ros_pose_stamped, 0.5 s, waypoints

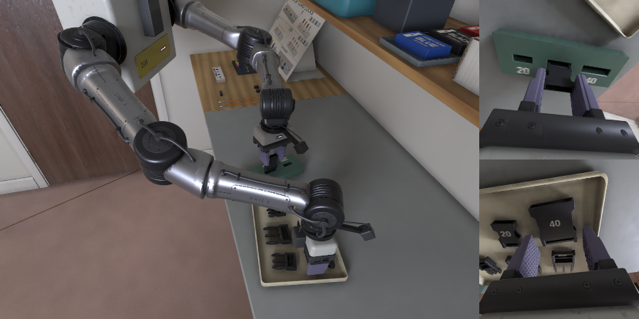R 669 -431 31, 0 0 -100, 40 -92 0, 62. L 522 -182 82, 0 0 -100, -72 -69 0, 38. Camera 633 -827 642, -23 72 -66, 96 29 -2
right_pose: {position: {x: 0.6693, y: -0.4315, z: 0.0312}, orientation: {x: 0.979, y: 0.202, z: 0.001, w: 0.000}}
right_gripper: {position: 0.0621}
left_pose: {position: {x: 0.5220, y: -0.1822, z: 0.0820}, orientation: {x: 0.920, y: -0.392, z: 0.000, w: 0.000}}
left_gripper: {position: 0.0384}

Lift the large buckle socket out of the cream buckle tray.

right_pose: {position: {x: 0.6699, y: -0.4315, z: 0.0174}, orientation: {x: 0.979, y: 0.202, z: 0.001, w: 0.000}}
left_pose: {position: {x: 0.5220, y: -0.1816, z: 0.0709}, orientation: {x: 0.919, y: -0.394, z: 0.000, w: 0.000}}
left_gripper: {position: 0.0279}
